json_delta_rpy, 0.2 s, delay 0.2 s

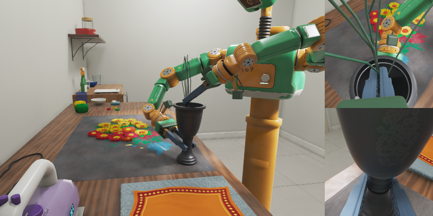R 382 -141 60, 21 91 -36, 98 -22 2, 33. L 383 -149 220, -1 -78 -63, -100 0 0, 2. Camera 1048 221 355, -80 -57 -21, -58 81 1

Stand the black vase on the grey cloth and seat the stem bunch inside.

{"right": {"position": {"x": -0.1, "y": -0.4, "z": 0.0}, "grip": 0.29}, "left": {"position": {"x": -0.2, "y": -0.6, "z": 0.1}, "rotation": {"roll": 0.3, "pitch": 0.1, "yaw": 0.0}, "grip": 0.00}}
